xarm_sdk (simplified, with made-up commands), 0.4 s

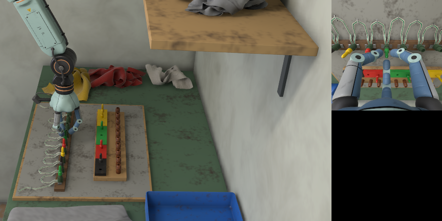R 449 -40 886, 1 0 -100, 51 86 0, 20, tips 0 -18 147, 16 9 147, -16 9 146. Base. Camera 556 -1575 1861, 13 86 -50, 99 -10 8
arm.set_servo_cartesian([448.5, -40.2, 886.0, 179.9, 0.5, 149.5])
arm.set_gripper_position(120)
arm.move_thumb(0.0, -18.1, 147.1)
arm.move_index(15.6, 8.8, 147.0)
arm.move_middle(-15.7, 8.7, 146.5)
base.move(0.0, 0.0, 0.0)

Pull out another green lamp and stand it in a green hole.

arm.set_servo_cartesian([448.8, -40.5, 864.2, 179.9, 0.5, 149.5])
arm.set_gripper_position(34)
arm.move_thumb(0.0, -9.0, 146.4)
arm.move_index(8.7, 5.1, 146.4)
arm.move_middle(-8.6, 5.5, 146.6)
